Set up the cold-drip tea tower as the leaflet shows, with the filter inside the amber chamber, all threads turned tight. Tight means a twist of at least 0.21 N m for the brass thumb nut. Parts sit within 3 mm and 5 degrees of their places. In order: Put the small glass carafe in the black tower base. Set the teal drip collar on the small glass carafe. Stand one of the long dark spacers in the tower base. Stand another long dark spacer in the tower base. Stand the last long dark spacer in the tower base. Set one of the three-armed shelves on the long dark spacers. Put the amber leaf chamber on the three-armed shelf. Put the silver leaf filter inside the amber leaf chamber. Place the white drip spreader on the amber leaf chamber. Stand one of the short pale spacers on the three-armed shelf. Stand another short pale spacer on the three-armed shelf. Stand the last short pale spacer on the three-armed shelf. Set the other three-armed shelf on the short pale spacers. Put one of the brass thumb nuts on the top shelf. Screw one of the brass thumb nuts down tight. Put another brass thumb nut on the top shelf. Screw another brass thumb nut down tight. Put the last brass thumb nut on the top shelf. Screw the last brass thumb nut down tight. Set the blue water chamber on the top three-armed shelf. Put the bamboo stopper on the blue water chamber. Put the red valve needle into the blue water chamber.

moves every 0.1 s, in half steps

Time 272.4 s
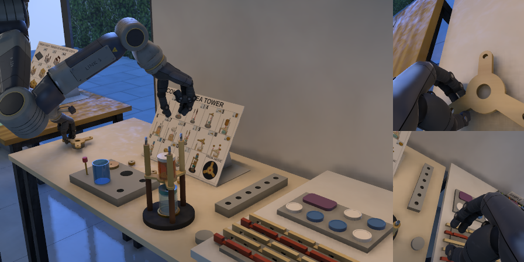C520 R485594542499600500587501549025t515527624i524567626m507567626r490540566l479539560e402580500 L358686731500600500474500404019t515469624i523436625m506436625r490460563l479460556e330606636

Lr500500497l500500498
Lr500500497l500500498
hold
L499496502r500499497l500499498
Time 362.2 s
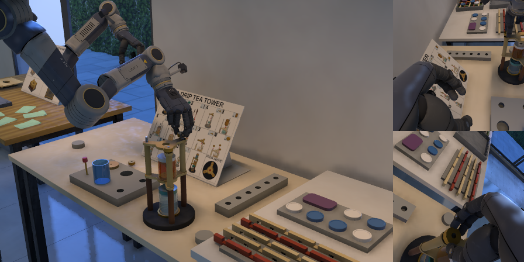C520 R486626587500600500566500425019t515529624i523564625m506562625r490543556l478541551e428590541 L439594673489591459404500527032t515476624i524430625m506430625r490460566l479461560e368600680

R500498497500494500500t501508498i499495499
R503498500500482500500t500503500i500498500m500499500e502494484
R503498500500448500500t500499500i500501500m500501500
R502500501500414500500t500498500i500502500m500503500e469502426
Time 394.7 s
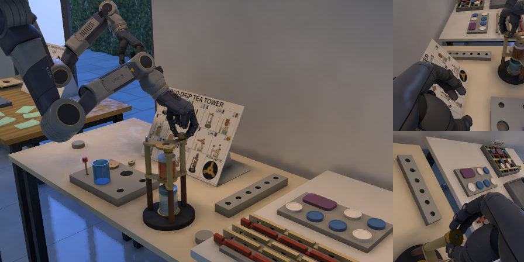C520 R487627588500600501596501473019t516529624i524562625m506564625r490543556l478542551e416596532 L439594674489591459404500527032t515476624i524430625m506430625r490460566l479461560e369600680

R500498493498608499500t500515496i499495498m500494498e561484580
R499498492498608499500
R497498493499584502500
R497498493499542502500
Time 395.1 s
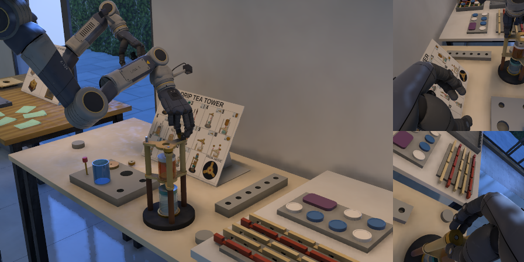C520 R487627587501600501553500415019t515528624i524561625m507564625r490543556l478542551e427593548 L439594674489590459404500527032t515476624i524430625m506430625r490460566l479461560e369600680

hold
hold
hold
R498498496500500500500
hold
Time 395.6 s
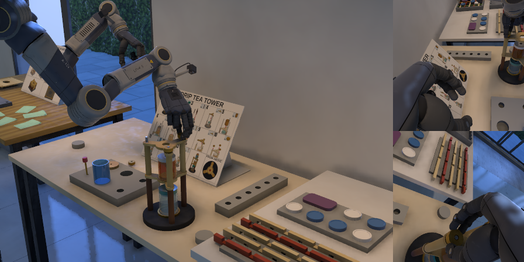C520 R487627587501600501548500412019t515529624i524561625m507564625r490543556l478542551e427592549 L439594673489590459404500527032t515476624i524430625m506430625r490460566l479461560e369600680

hold
hold
R496498495499494502500t500510498i499498500m499497499
R497498493499480502500t500502500i500499500m500499500
R497500493499444502500t500499500i500501500m500501500
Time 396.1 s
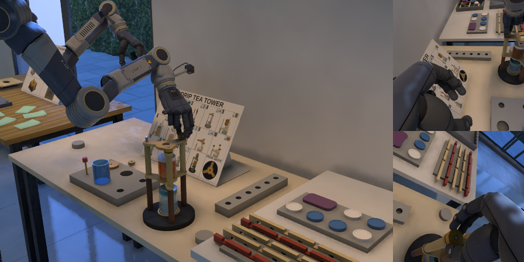C520 R487627587501600501558500418021t516527625i524562625m506564625r490543556l478542551e426593548 L439594674489590459404500527032t515476624i524430625m506430625r490460566l479461560e369600680

R497500493499408502500t499498500i500502500m501503500e459518429
R496500495499392502500t498497499i500504500m500505500
R497500498500388500500i500504500m500504500e446510420
R497502500500388500500
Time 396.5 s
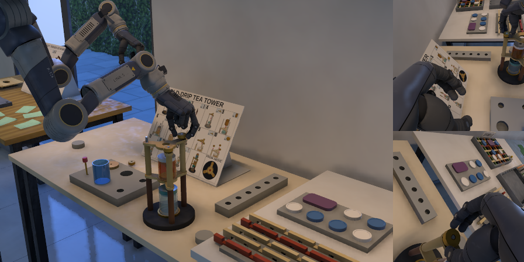C520 R487627586500600500599500483028t515524624i524566625m507569625r490543556l478542551e416596532 L439594673489591459404500527032t515476624i524430625m506430625r490460566l479461560e369600680

R496502502498388499500i500503500r500499502l500499501e465486426
R498500503501388498500r501497503
R496498502501392498500i500502500r500498506l500499504
R496500499500396500500m500501500r500499504l501499503
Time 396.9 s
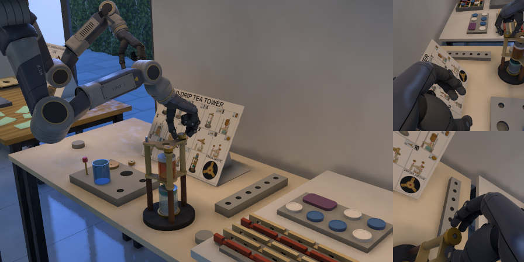C520 R487627587500600499581501559030t515524624i524568625m507569625r490540560l478540553e412591517 L439594673489591459404500527032t515476624i524430625m506430625r490460566l479461560e369600680

R496500499500400500500i500501500r500500503l501499506
R498498499503402500500r500500502
R497498500503400500500r500500502l500499504
R497496500502398501500r500500502l500500502
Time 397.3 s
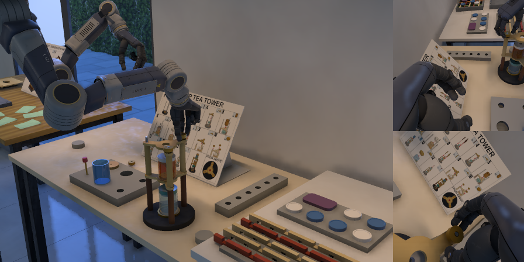C520 R487627587500600499519501598031t515524624i524569625m507570625r490540563l478539558e422580513 L439594673489591459404500527032t515476624i524430625m506430625r490460566l479461560e369600680

R499496502502394501500r500500502
R498496503503390500500r500500502
R496498502503390500500r500500502l501500501e582444578
R497498500500390500500t500501500
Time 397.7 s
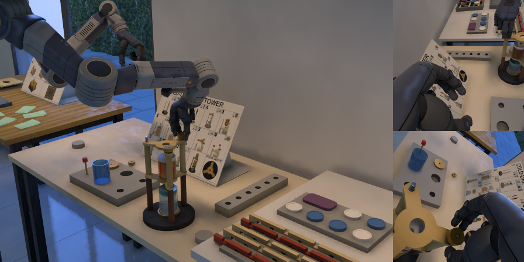C520 R487627587500600500441500581031t515523624i524569625m507570625r490540566l479539559e439570526 L439594673489591459404500527032t515476624i524430625m506430625r490460566l479461560e369600680

R498496499498392499500
R496496502500412500500
R497498500500454500500
R497500498
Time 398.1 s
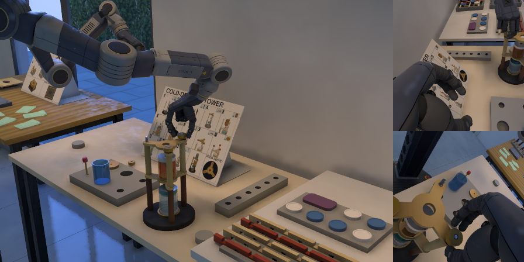C520 R487627587500600501409500542030t515524624i524569625m507570625r490540566l479539560e448562543 L439594674489590459404500527032t515476624i524430625m506430625r490460566l479461560e369600680

hold
hold
hold
R497498500t500502500i500498500m500497500
